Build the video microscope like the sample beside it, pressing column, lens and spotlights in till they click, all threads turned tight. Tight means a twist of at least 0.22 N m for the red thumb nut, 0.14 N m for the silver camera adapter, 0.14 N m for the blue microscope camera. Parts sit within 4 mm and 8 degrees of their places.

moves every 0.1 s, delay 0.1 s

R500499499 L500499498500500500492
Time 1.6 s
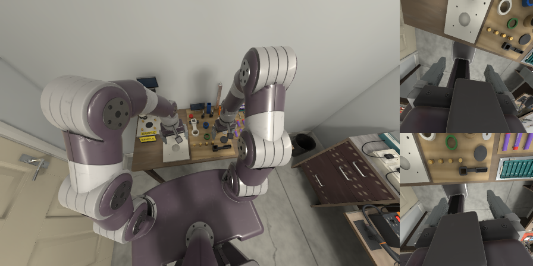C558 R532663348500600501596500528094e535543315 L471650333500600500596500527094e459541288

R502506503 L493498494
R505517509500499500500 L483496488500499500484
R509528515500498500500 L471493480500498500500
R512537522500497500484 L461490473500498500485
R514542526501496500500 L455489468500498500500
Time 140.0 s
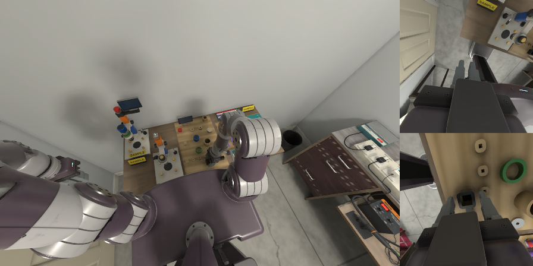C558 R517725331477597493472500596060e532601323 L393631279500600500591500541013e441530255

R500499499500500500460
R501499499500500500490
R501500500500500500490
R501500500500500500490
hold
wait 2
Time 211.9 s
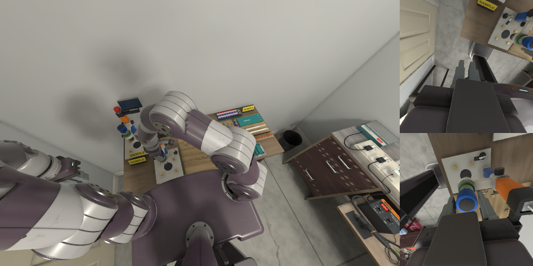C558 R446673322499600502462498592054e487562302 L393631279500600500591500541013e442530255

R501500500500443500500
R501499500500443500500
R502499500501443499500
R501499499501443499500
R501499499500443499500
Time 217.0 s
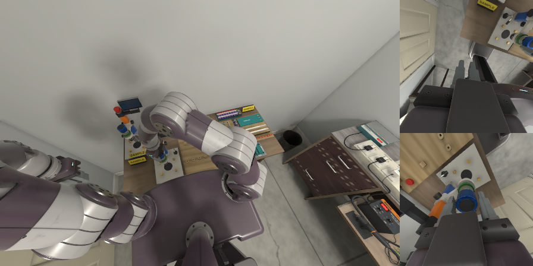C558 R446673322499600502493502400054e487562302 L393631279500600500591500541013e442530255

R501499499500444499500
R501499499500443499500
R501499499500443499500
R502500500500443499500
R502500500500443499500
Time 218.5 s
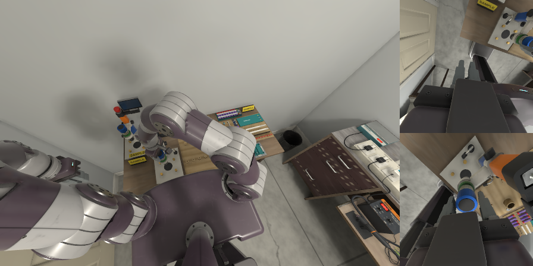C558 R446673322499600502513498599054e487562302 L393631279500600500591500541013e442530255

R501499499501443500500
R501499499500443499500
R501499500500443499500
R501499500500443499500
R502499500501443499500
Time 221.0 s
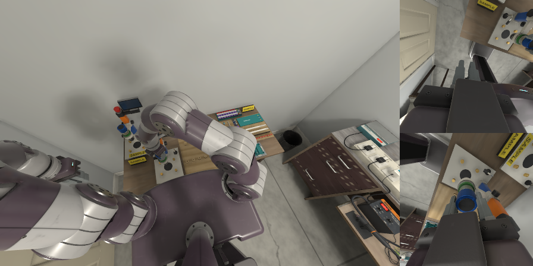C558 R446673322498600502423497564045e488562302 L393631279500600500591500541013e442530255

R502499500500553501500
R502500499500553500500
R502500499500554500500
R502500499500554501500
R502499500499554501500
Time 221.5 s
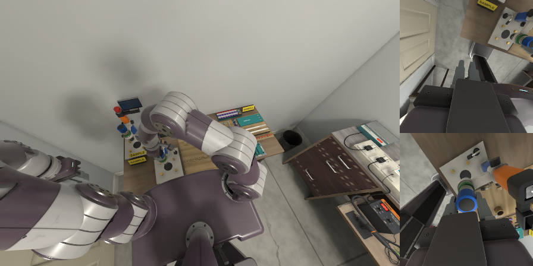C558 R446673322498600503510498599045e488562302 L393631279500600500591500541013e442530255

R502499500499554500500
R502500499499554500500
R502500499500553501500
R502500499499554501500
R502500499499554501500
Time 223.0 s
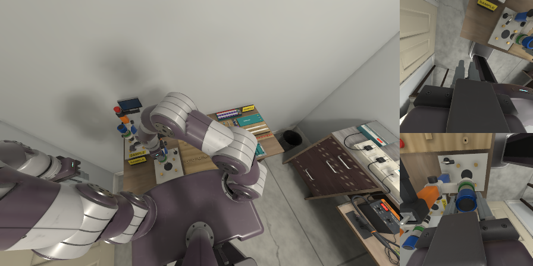C558 R446674322499600503538503408045e487562302 L393631279500600500591500541013e442530255

hold
R501500499500504500500
hold
hold
R502500499500501500513
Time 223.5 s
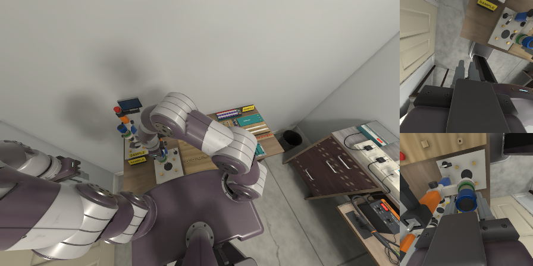C558 R446673322499600502526503404045e487562302 L393631279500600500591500541013e442530255

hold
R501499500
hold
R501495500
R502485499
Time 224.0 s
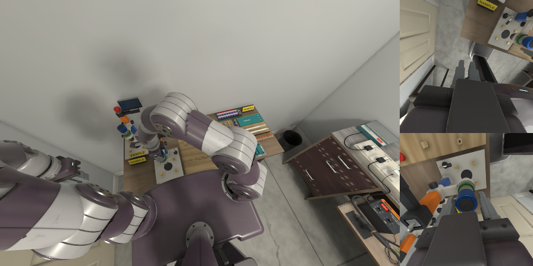C558 R446673322499600502526503403058e487562302 L393631279500600500591500541013e442530255

R503477499
R505477501
R512484505
R524494512499500500500
R536503518
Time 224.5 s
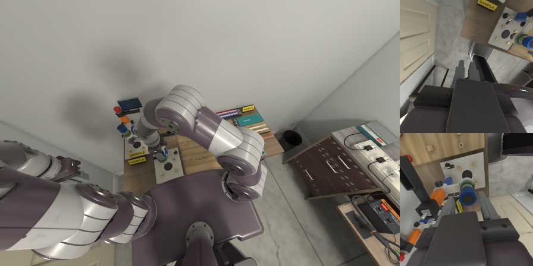C558 R449664323499600503526503403058e492556301 L393631279500600500591500541013e442530255

R543510522
R546515523500499500500
R546518523
R545520523
R545521523500500499500
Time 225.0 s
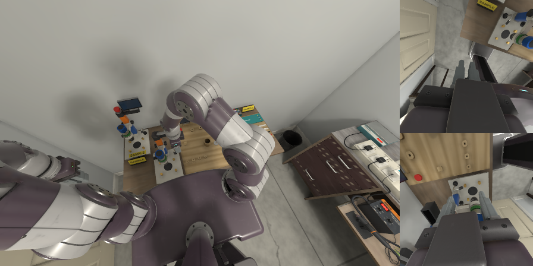C558 R471671335498600501526502404058e501555308 L393631279500600500591500541013e441530255

R545523523
R544524523
R544524523
R544525523500499500500
R543526522
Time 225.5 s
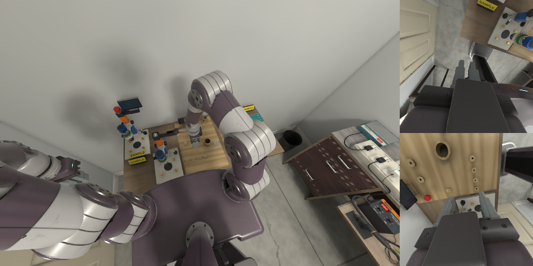C558 R494684348499600500526501404058e509562322 L393631279500600500591500541013e441530255

R542528521
R541529522
R540530522500500499500
R540532521
R538534520
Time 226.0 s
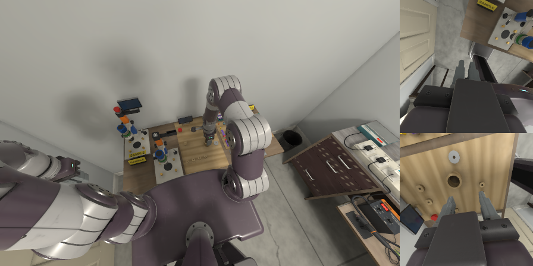C558 R515699359499600499527499404058e521574336 L393631279500600500591500541013e441530255

R536536519
R532539517
R527539514501499499500
R516535508
R507526503
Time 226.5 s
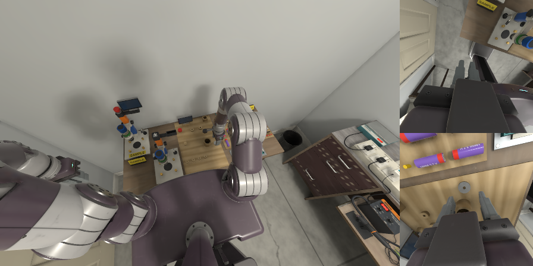C558 R531719368500600499528499404058e533593346 L393631279500600500591500541013e441530254

R502514500
hold
hold
hold
hold
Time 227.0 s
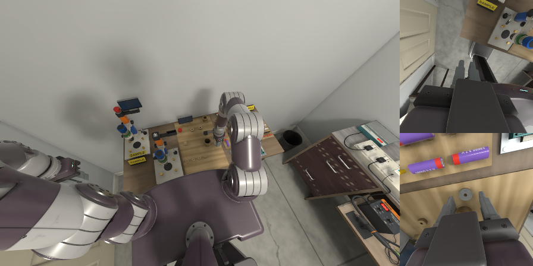C558 R532724369500600500528500404058e534600348 L393631279500600500591500541013e441530255

hold
R500499500
R500499500
hold
hold
R501507500
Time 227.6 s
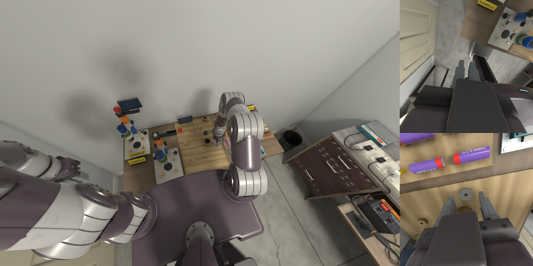C558 R532724369500600500528500404058e534600348 L393631279500600500591500541013e441530254

R502513501500501500500
R502514500
R501511500
R500507498
hold
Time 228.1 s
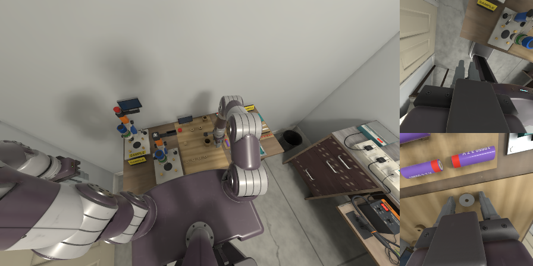C558 R533730369500600500527500404057e534606349 L393631279500600500591500541013e441530254

hold
R500501498500500500460
R500501498499500500460
R500501498499500500460
R501501498499500500490
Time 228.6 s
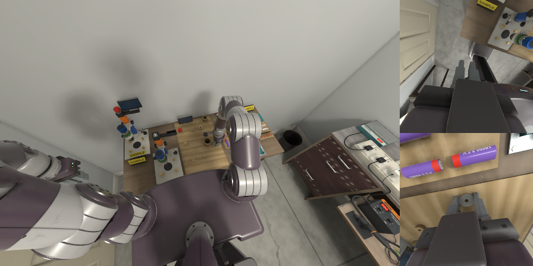C558 R533730370500600500527500404035e534606349 L393631279500600500591500541013e441530254

R501501498499500500490
R501501498499500500490
hold
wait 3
R500488497500497500500
R498474497500494500500
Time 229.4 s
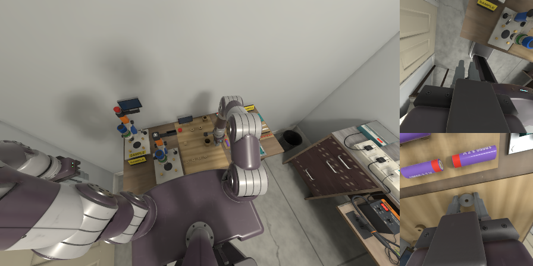C558 R533730369500600500527500404035e535606349 L393631279500600500591500541013e441530255

R493461495500489500500
R486455491499484500500
R479454487499482500500
R474456485499481500500
R470459483499481500500
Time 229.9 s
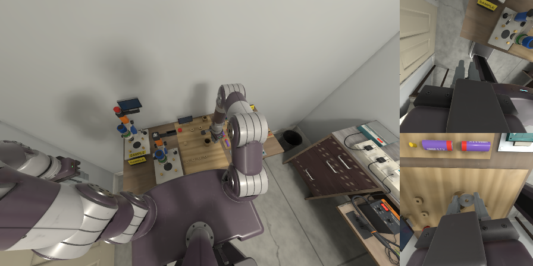C558 R526709366500600500550500413035e530588344 L393631279500600500591500541013e441530255

R467462482499481501500
R465464481499482501500
R464465480499481501500
R464466480499481500500
R464467480499481500500
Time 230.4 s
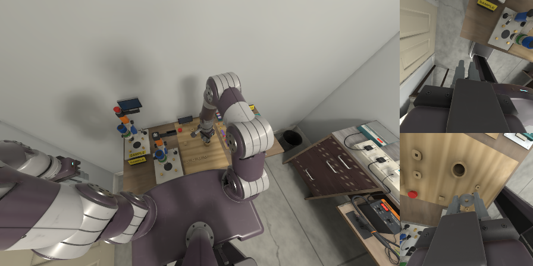C558 R508690356500600500576500435035e519569333 L393631279500600500591500541013e441530255

R465467480499482501500
R467468481499482501500
R473472484499485501500
R481479488499489500500
R490488494500494500500
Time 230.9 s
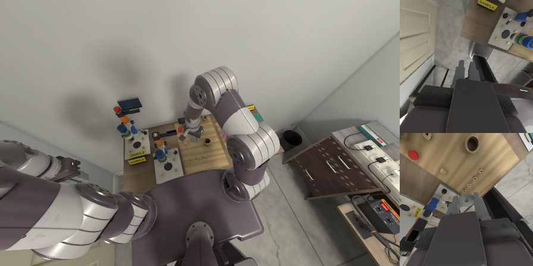C558 R491674348500600500592500460035e512557319 L393631279500600500591500541013e441530255

hold
hold
hold
hold
B501500500
B509500500
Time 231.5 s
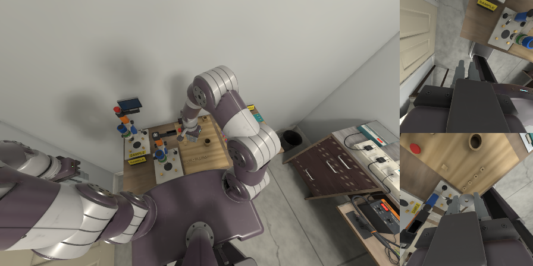C558 R490673347500600500593500464035e511556317 L393631279500600500591500541013e441530255

B523500500
B537500499
B545500499
B546501499
B539501499
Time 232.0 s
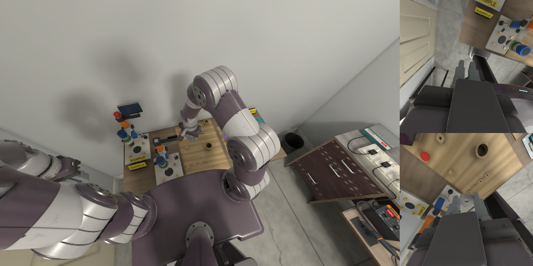C558 R489672348500600500593500464035e510556319 L392631280500600501591500541013e440530257

B525500499
hold
hold
hold
hold
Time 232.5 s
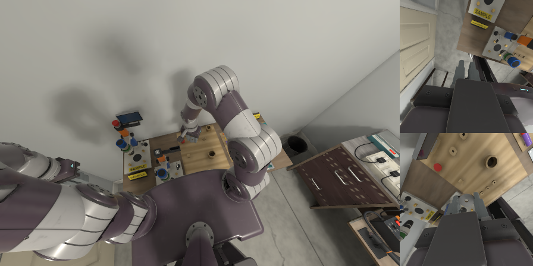C558 R490673345500600500593500463035e512555315 L393631277500600500591500541013e443530253

R498502506499500500500
hold
hold
hold
hold
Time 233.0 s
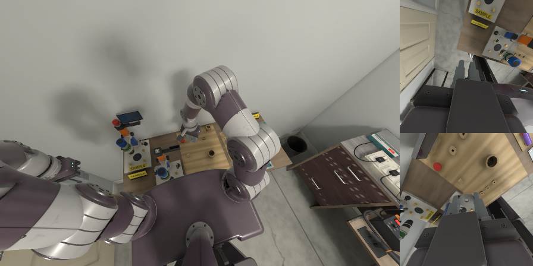C558 R490673346500600499593499464035e511556316 L393631279500600500591500541013e442530254

hold
R489494498500496500500
R476488497500491500500
R463483497500487500500
R456479497500485501500
